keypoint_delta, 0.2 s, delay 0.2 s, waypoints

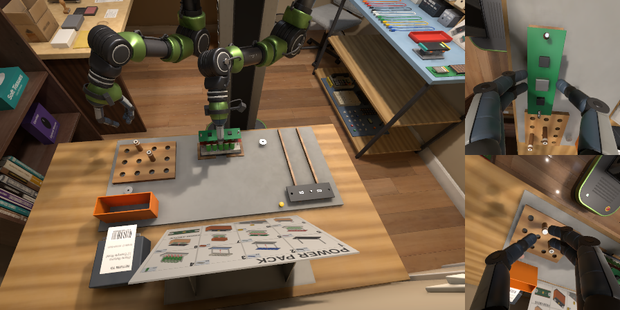R -347 526 468, 0 100 0, 77 0 64, 18, tips 0 -18 146, 12 17 146, -12 17 147. L -24 575 463, 2 100 2, 11 2 -99, 44, tips 0 30 145, 12 -31 147, -12 -30 146. Base. Camera 688, 3 84 55, 100 -3 0

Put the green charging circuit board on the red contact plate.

R500500500497500497503500503t500501500i500499500m500500501 L501509500498499515501500486t500495498i500504500m500505499 B501499500
